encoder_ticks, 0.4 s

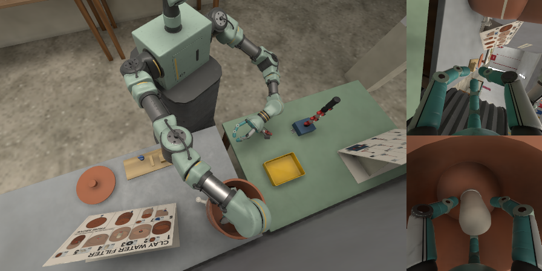R joints 101 19 -102 26 -114 123 60, 655 -282 272, -8 11 -99, 9 99 10, 68, tips 0 -42 146, 35 21 147, -37 21 147. L joints 49 36 -63 93 -75 61 -49, 460 -6 127, -13 -93 -34, 60 -35 72, 19, tips 0 18 146, 16 -9 147, -15 -9 146. Torso joints 327. Base. Camera 577 -395 1008, -26 29 -92, 70 72 3
3201,2264,883,2343,754,3449,2727,68,0,-42,146,35,21,147,-37,21,147,2607,2454,1330,3110,1190,2745,1496,19,0,18,146,16,-9,147,-15,-9,146,327,0,0,2048

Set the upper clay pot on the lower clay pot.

3200,2253,882,2330,754,3451,2725,68,0,-42,146,36,21,146,-36,21,147,2607,2455,1330,3110,1190,2745,1496,20,0,18,146,15,-9,147,-16,-9,147,327,0,0,2048
